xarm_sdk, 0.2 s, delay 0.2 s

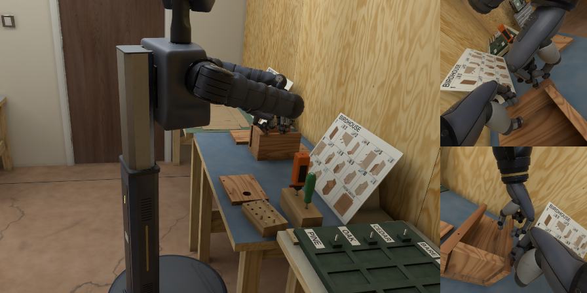R 477 69 140, 21 -2 -98, 89 -40 20, 0, tips 21 44 80, 17 49 125, 6 44 74, -10 40 66, -23 38 59. L 559 71 141, 2 -4 -100, 24 97 -4, 29, tips 15 -24 125, 24 -67 124, 6 -69 125, -10 -40 66, -22 -39 59. Base. Camera -448 -1228 723, 44 81 -39, 89 -45 6
right.set_servo_cartesian([477.3, 69.2, 139.6, 168.4, -4.1, 66.5])
right.set_gripper_position(0)
right.move_thumb(20.7, 44.3, 80.2)
right.move_index(17.0, 48.7, 124.8)
right.move_middle(6.4, 43.8, 74.1)
right.move_ring(-10.1, 39.8, 65.9)
right.move_little(-22.6, 38.3, 59.4)
left.set_servo_cartesian([559.1, 71.4, 140.6, -177.9, 1.7, 166.1])
left.set_gripper_position(254)
left.move_thumb(15.4, -24.2, 124.6)
left.move_index(23.6, -66.7, 123.9)
left.move_middle(6.4, -69.0, 124.5)
left.move_ring(-10.3, -39.9, 66.2)
left.move_little(-21.6, -39.4, 59.3)
base.move(0.0, 0.0, 0.0)

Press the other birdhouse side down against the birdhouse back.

right.set_servo_cartesian([480.9, 68.0, 147.0, 170.4, -2.6, 66.6])
right.move_thumb(21.5, 44.3, 80.7)
right.move_index(16.0, 50.6, 124.7)
right.move_ring(-10.0, 39.8, 65.8)
right.move_little(-22.6, 38.3, 59.3)
left.set_servo_cartesian([561.4, 74.2, 149.6, -180.1, 0.7, 165.6])
left.set_gripper_position(390)
left.move_thumb(15.5, -23.8, 124.6)
left.move_index(26.5, -89.4, 127.0)
left.move_middle(6.9, -77.0, 127.1)
left.move_ring(-10.3, -39.8, 66.2)
left.move_little(-20.9, -39.5, 58.7)
